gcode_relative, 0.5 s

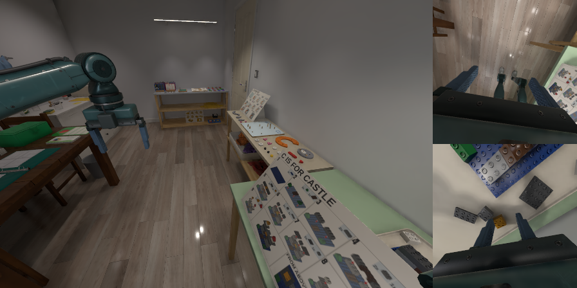R 52 -718 86, 1 -1 -100, 89 -45 1, 46. L 533 184 345, 0 0 -100, 0 -100 0, 110. Base. Camera 118 -17 571, 85 -16 -51, -19 -98 0

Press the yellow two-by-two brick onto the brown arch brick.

T1 G91 G1 X-31.4 Y-17.1 Z-28.8 A0.3 B0.2 C14.2 S46.5
